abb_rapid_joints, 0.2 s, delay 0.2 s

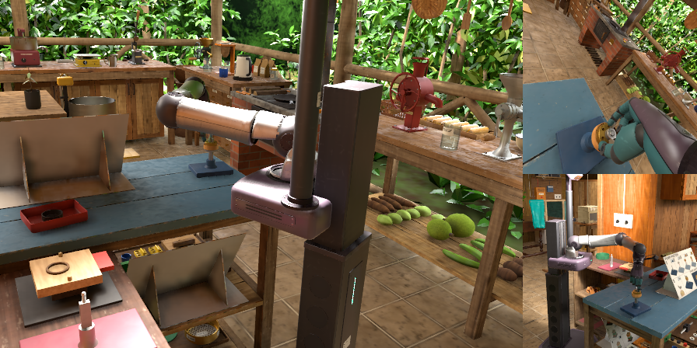R joints -20 84 -90 76 66 58 30, 620 -283 144, 0 0 -100, 15 -99 0, 19, tips 15 24 125, 14 71 126, 6 43 74, -10 40 66, -21 39 59. Torso joints 741. Base. Camera -553 1037 626, 54 -78 -34, -81 -58 5
MoveAbsJ [-19.7,83.8,-89.8,75.6,66.4,58.0,30.4], vmax, fine, tool0;
g_MoveTo 18.6;
Set_thumb [15.1,23.6,124.5];
Set_index [14.3,71.0,125.6];
Set_middle [6.3,43.4,74.4];
Set_ring [-9.5,40.0,65.9];
Set_little [-21.4,38.9,59.4];
Set_torso [741.1];
Set_base [0.0,0.0,0.0];

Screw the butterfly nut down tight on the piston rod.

MoveAbsJ [-19.9,79.9,-88.7,77.0,67.2,55.7,21.6], vmax, fine, tool0;
g_MoveTo 15.8;
Set_thumb [15.0,24.6,124.0];
Set_index [14.1,68.3,124.8];
Set_middle [6.3,43.4,74.2];
Set_little [-21.1,39.0,59.1];
